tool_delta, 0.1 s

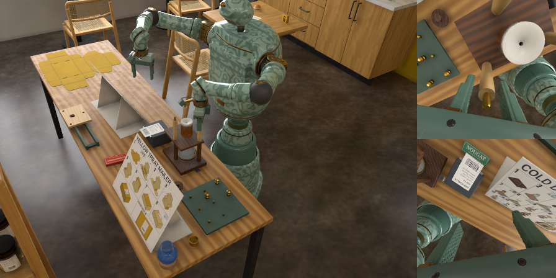R -290 943 1577, 0 100 0, -98 0 18, 79. L 2 1041 1316, 1 100 0, 13 0 99, 38. Base. Camera 1292, 3 65 76, 100 -4 0

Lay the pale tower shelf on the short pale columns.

R500500500 L500500458500500500500 B500500500
